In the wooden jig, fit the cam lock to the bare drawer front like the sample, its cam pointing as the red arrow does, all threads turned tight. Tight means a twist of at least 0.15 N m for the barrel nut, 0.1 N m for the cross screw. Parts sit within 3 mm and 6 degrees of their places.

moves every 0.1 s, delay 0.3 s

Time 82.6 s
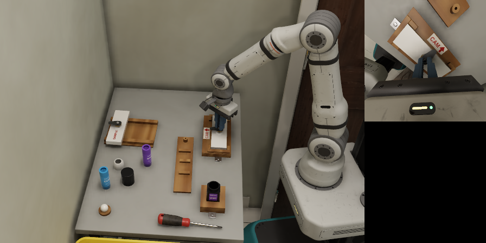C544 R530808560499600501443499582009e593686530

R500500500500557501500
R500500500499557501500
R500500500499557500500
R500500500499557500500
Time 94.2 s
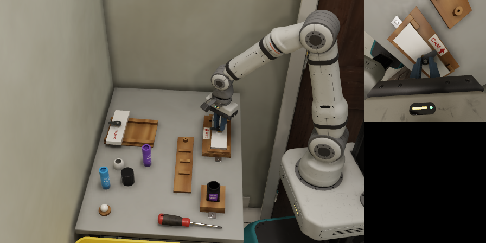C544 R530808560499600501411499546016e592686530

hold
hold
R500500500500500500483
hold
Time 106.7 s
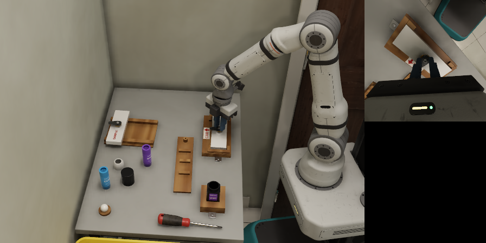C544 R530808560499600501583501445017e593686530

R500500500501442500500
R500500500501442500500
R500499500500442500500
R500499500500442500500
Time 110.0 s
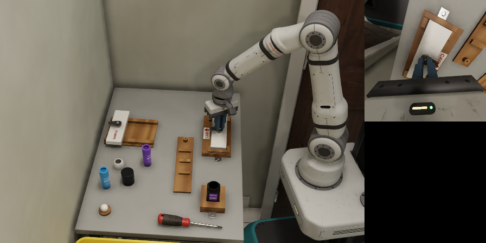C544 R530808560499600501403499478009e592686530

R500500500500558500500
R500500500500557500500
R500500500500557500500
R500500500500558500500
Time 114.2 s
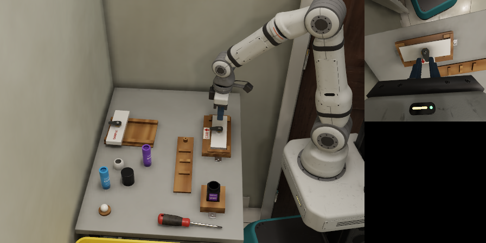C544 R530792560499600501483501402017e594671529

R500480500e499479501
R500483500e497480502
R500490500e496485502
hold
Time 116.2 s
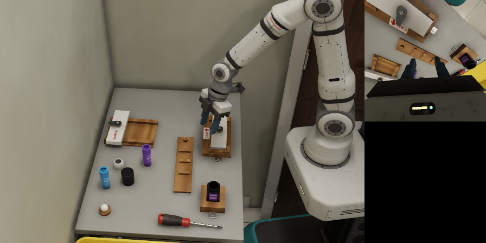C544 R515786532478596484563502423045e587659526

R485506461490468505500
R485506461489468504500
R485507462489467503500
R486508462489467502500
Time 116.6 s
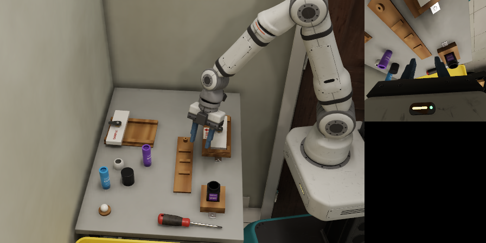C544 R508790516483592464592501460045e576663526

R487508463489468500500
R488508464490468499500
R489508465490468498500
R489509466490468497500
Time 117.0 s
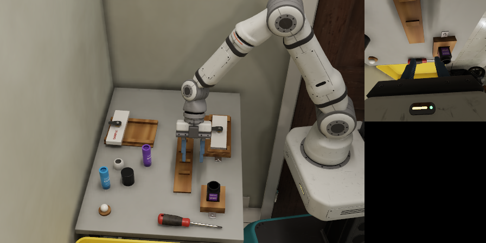C544 R502793500502585447600501506045e561672525

R489509467491468495500
R489510468491468494500
R489511468492468493500
R489511470493468493500
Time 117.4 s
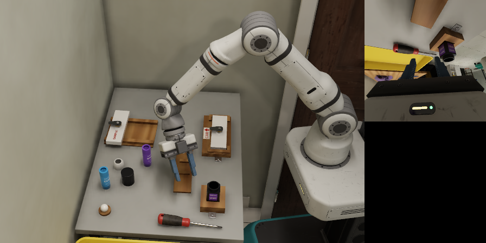C544 R497797486533576444586500551045e544686518

R489512471494468492500
R490513473495469491500
R490515476496471491500
R491515480497474492500
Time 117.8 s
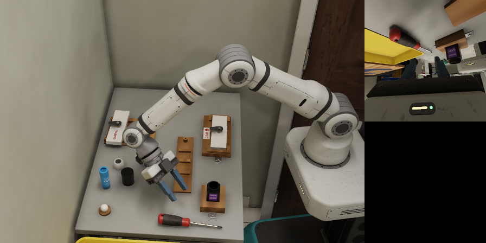C544 R492802473564566460553500585045e529707506

R494512488498482495500
R498509495499489497500
hold
R500501499500498499500
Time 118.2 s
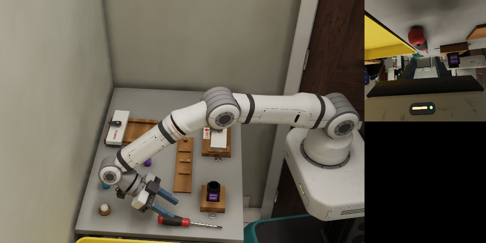C544 R489808465581557485519499598045e522732494

hold
hold
R501504500
R502509500
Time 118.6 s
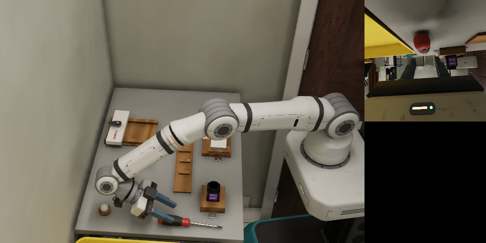C544 R489809464583555489514499599045e521736493

R502515499500499500500
R502517499
R502516499
R502513500
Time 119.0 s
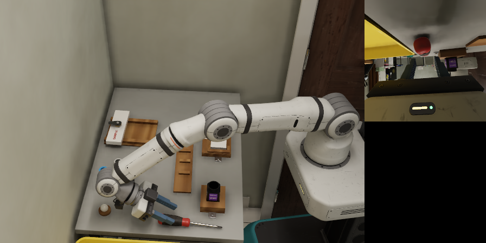C544 R489813464583555489514499599045e521738492

R501508500
hold
hold
R500500500500499501460
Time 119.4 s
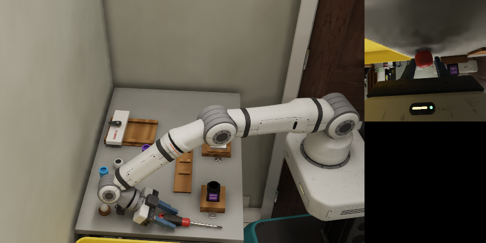C544 R490818464583555489513499599045e520741492

R500500500500499501460
R500500499500500500460
R500500500500501500461
hold
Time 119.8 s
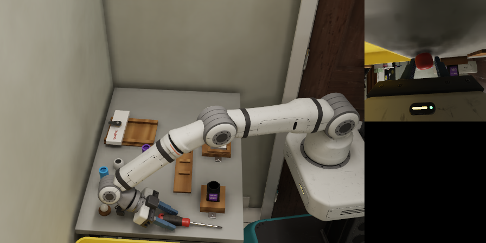C544 R490819464582556490512499599039e520741492

R501500500500500500500
hold
hold
R501492502500500501500
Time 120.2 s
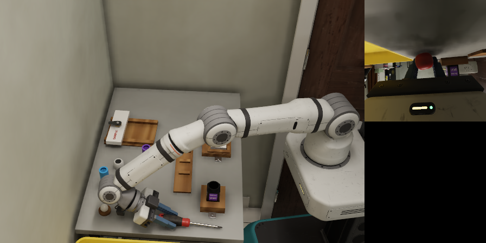C544 R490819464582556490513499599032e520741492

R502482504500502502500
R504465509500504504500
R507453513501506506500
R508447517502507509500
R509449520502508510500
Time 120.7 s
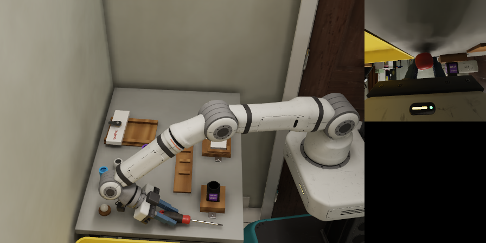C544 R491812466580558487516500599032e522731494

R510452524503510511500
R511455527504512512500
R514458532505514515500
R515464536507515517500
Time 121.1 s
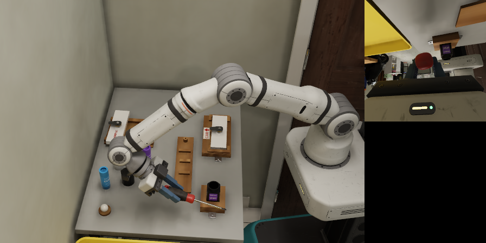C544 R494791474569570480528500596032e533702501

R516469540509516517500
R517474544511518518500
R517476546512519518500
R518477548513519517500
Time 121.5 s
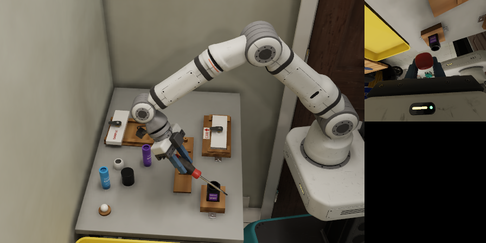C544 R500775489545586475548500588032e554677512

R518479549515519516500
R519480551517519516500
R520481552519520515500
R521483554520521514500
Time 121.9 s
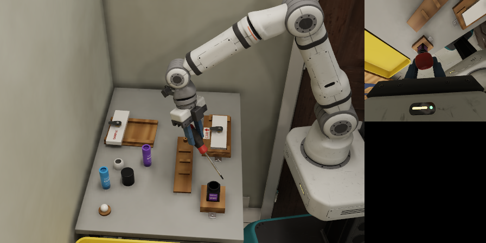C544 R508765509516597484571500570032e580662518

R521487555521521512500
R522491556522521510500
R522498556523521508500
R521507554523520507500
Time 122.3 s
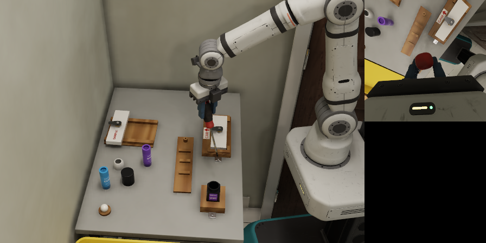C544 R517758531494599510589501546032e603656519

R519517547520517505500
R516522538517514503500
R510520525511510502500
R505514513507505501500
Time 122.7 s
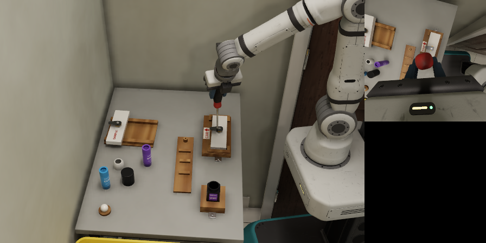C544 R526761553491591541598501520032e609655519

R503507506
hold
R500500500
hold
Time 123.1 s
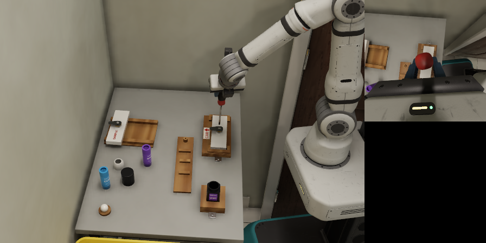C544 R530767560493585552599501511032e604656520

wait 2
R500501500500502500500
R500503499
R499504499499502500500
R500504499499502500500
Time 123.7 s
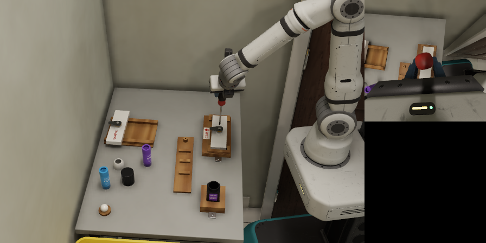C544 R530767560494585552599501511032e603656520

R500503500
R500503500
R500503500
R500503500
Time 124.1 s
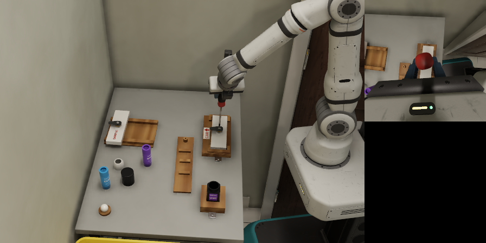C544 R530769559495586551600501508032e601656520

R500503500
R500503500
R500503500
R500503500
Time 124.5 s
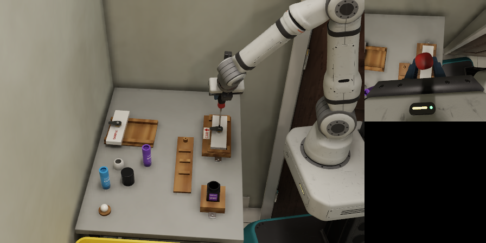C544 R529770559495586551600501508032e600656520

hold
R500502500500502500500
R500502500500507500500
R500502500500512500500
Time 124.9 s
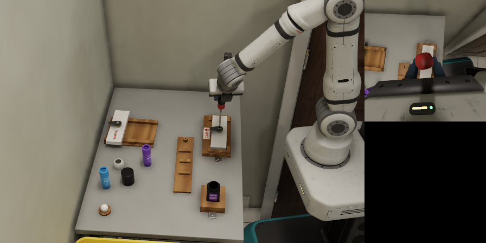C544 R530771559495585552600501508032e599656520

R500502500500515500500
R500502500499516500500
R500502500499516500500
R500502500499517500500
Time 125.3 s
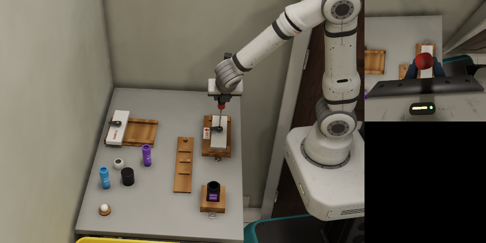C544 R530771559502585552600501496032e595657521

R500502500500517500500
R500502500500515500500
R500502500500510501500
hold
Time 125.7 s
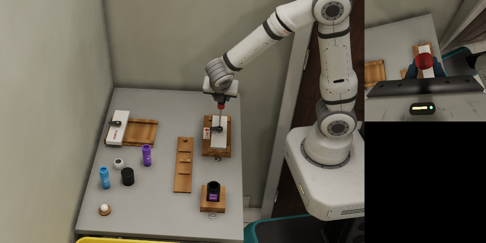C544 R529771559514586550596500473032e590658522

R500501500499499501500
R500499500499496500500
R500495500499496500500
R500492500
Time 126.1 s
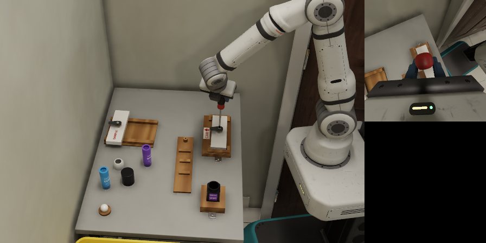C544 R529771559519586548593501463032e588659522

R500490500
R500492500
R500495500
hold
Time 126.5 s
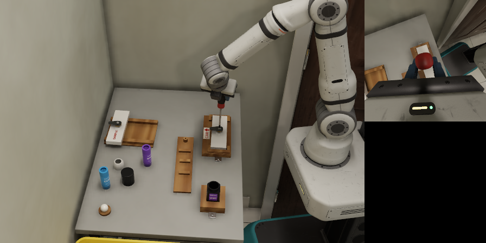C544 R529769559516586548594501467032e591658522

hold
hold
R498493495498498501500
R494486488496494502500
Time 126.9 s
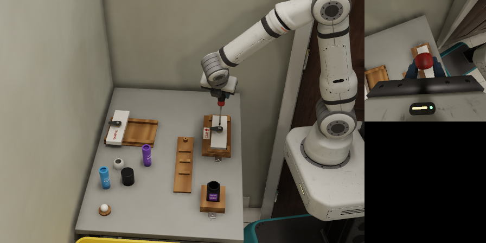C544 R529768559517586548594500467032e592658522

R488478475490487503500
R481476462484481503500
R477481453480477502500
R476491449478474501500
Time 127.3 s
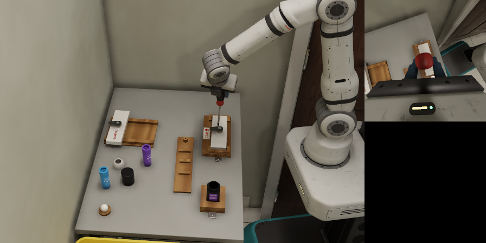C544 R527763554510589543597501476032e597657520

R475501447476473499500
R476508446476473497500
R477514445476472494500
R478517444477472492500
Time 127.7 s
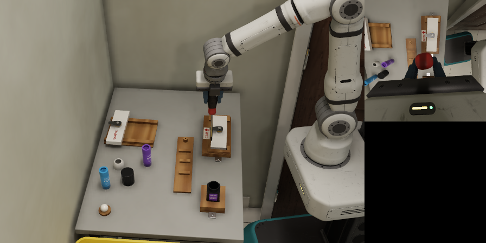C544 R517758534498599516599500511032e601656519

R479519445478473490500
R481520447479473488500
R482521449480474486500
R483523451482474485500
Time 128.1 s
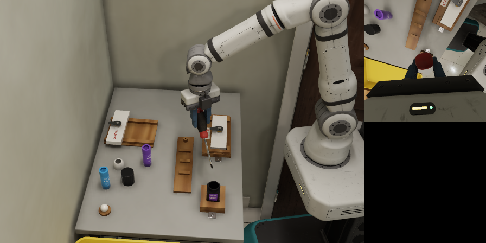C544 R508764511509598485587499549032e584660519

R483525452484474484500
R484526454486475483500
R485530459489477482500
R487535464491479483500
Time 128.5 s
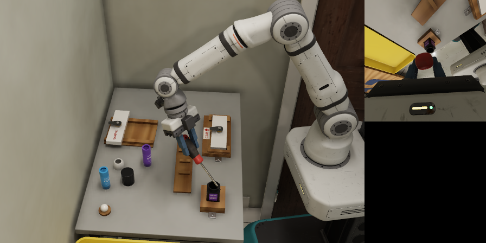C544 R500774491538588470562500578032e558674514

R489540468493482485500
R490543472495485487500
R491547477497487489500
R492549481497488490500
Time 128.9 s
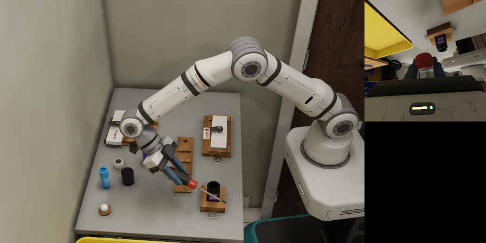C544 R494788475566571476535499594032e535699503

R494547485498491492500
R495541488499493494500
R497529493500495497500
R498519496500497498500
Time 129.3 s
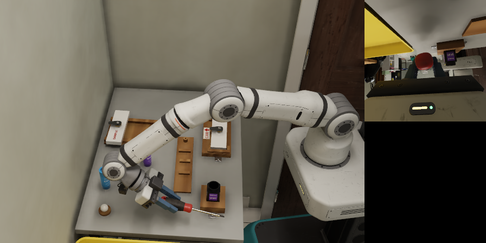C544 R491808466580559486518499598032e523727495

R499510498
R500506500
hold
hold
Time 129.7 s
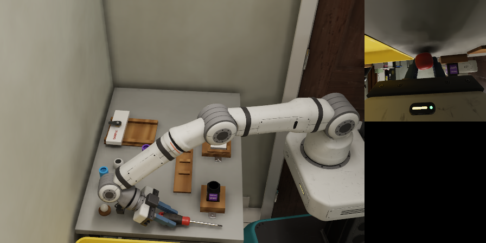C544 R490818464582556490513499599032e520741492

R500500500
hold
hold
R501500500500500500517
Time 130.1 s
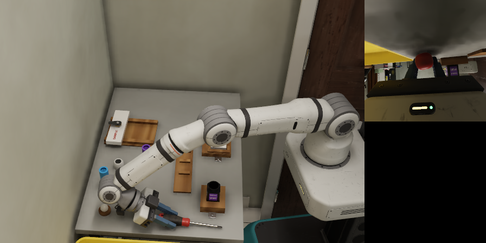C544 R490819464582556490513499599032e520741492

hold
hold
hold
hold
R500499500
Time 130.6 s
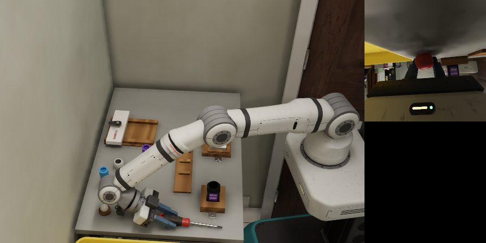C544 R490819464582556490513499599038e520741492

hold
R500495500500500501500
R500490500500500502500
R502481501500500504500
R503473503500500506500
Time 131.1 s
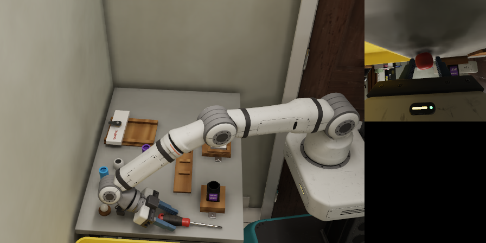C544 R490819464582556490513499599049e521740492

R505465506501500510500
R508460509502500514500
R510457511502500516500
R510459512502500516500
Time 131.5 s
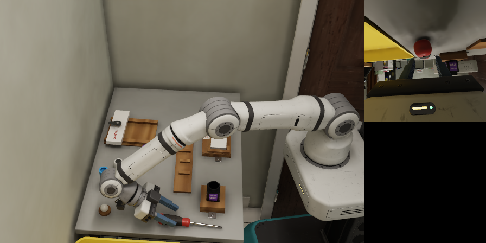C544 R491810465578561490513500599049e524724493

R507469510502500513500
R504480506502500508500
R501491502501500504500
hold
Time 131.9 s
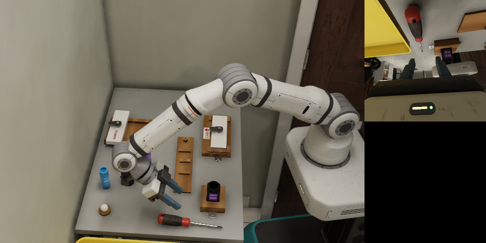C544 R494793469563578492513500599049e537698496

hold
hold
hold
hold
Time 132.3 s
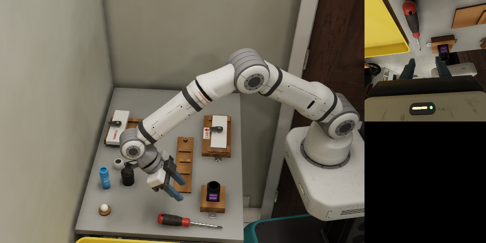C544 R495789470558581493514499599049e539695496

hold
hold
hold
hold
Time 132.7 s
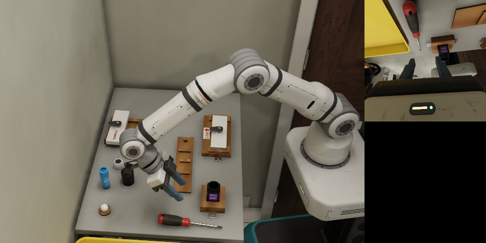C544 R495789470558581493513499599049e539695496

hold
hold
hold
hold
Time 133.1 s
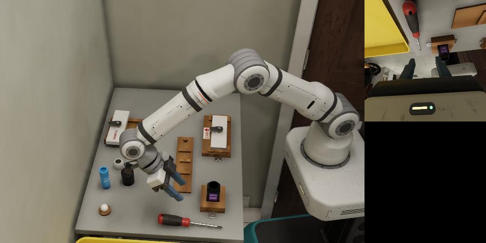C544 R495789470558581493513499599049e539695496

done
